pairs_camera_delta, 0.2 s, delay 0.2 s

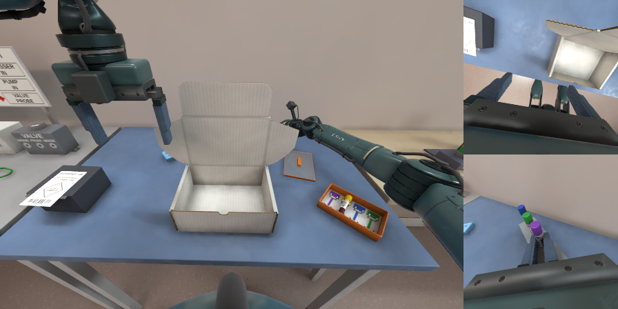R 140 -105 721, -62 -8 78, 74 -40 55, 12. L -178 -32 303, 0 80 61, 100 0 0, 110. Base. Head 0 37. Camera 1251, 0 -80 -60

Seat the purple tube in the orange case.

R: position x=+10 y=-25 z=-47 rotation rx=-6.8 ry=+3.7 rz=+2.8 grip=-3 | L: position x=+0 y=+0 z=+0 | base forward=+0 left=+0 turn_left=+0.0
